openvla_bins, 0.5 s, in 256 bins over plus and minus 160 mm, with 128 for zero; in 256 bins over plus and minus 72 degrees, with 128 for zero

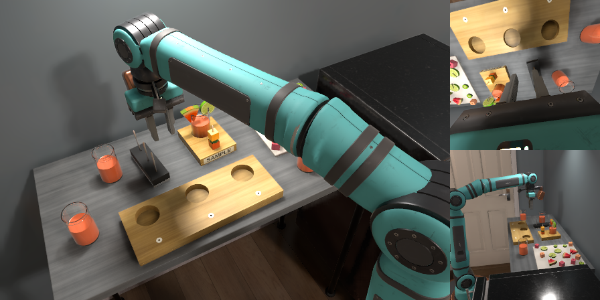R -142 -42 832, 5 71 70, -85 40 -34, 30. Base. Camera 1625, -5 -71 -70

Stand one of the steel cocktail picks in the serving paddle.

106 130 151 128 130 130 69 128 128 128
